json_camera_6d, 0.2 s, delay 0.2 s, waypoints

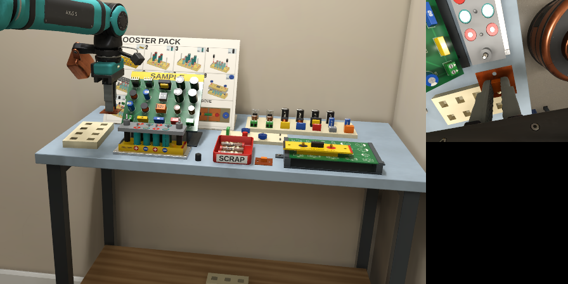R -272 -96 1327, -3 95 32, -12 32 -94, 13. Camera 1312, 3 -95 -32
{"arm": {"position": [-0.272, -0.096, 1.327], "rotation": [0.993, 0.068, -0.102, -0.118, 0.318, -0.941], "gripper": 0.013}}

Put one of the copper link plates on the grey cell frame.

{"arm": {"position": [-0.192, -0.113, 1.322], "rotation": [0.992, 0.062, -0.113, -0.127, 0.308, -0.943], "gripper": 0.000}}
